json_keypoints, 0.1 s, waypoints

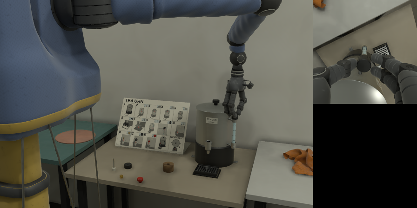R 837 -457 304, 0 0 -100, -94 35 0, 28, tips 0 -27 177, 15 22 178, -15 24 178. Base. Camera -774 -906 779, 85 46 -26, 48 -88 -1
{"arm": {"points": [836.4, -457.4, 423.8, 859.0, -465.5, 303.8, 814.3, -448.9, 303.8], "thumb": [0.0, -27.3, 176.7], "index": [15.2, 22.1, 178.1], "middle": [-15.2, 23.6, 177.6]}, "base": [0.0, 0.0, 0.000]}

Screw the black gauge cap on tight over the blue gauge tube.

{"arm": {"points": [811.2, -473.3, 423.7, 840.0, -478.5, 303.8, 783.0, -467.4, 303.6], "thumb": [0.0, -31.4, 176.2], "index": [15.2, 29.3, 178.1], "middle": [-15.2, 28.8, 177.5]}, "base": [0.1, -0.1, 0.000]}
